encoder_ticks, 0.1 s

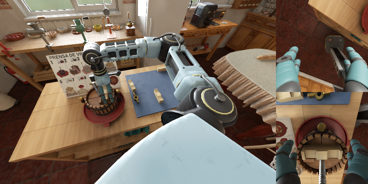R joints 94 45 -92 105 -86 90 89, 461 -155 175, -1 1 -100, -88 48 1, 112, tips 19 -75 126, 19 75 126, -19 74 127, -19 -74 127. L joints 8 116 20 124 -52 97 -51, 328 308 344, 0 0 -100, 0 -100 0, 112, tips 19 66 131, 19 -66 131, -19 -66 131, -19 66 131. Torso joints 760. Base. Head -44 52. Camera 107 -51 584, 44 -43 -79, -69 -72 0
3123,2555,999,3242,1067,3069,3060,112,19,-75,126,19,75,126,-19,74,127,-19,-74,127,2141,3369,2277,3454,1452,3153,1466,112,19,66,131,19,-66,131,-19,-66,131,-19,66,131,760,0,0,2048,1547,2640

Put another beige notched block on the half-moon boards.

3127,2556,1002,3241,1072,3075,3058,112,19,-75,125,19,75,125,-19,75,126,-19,-75,127,2141,3368,2276,3454,1452,3153,1466,112,19,66,131,19,-66,131,-19,-66,131,-19,66,131,760,0,0,2048,1548,2640
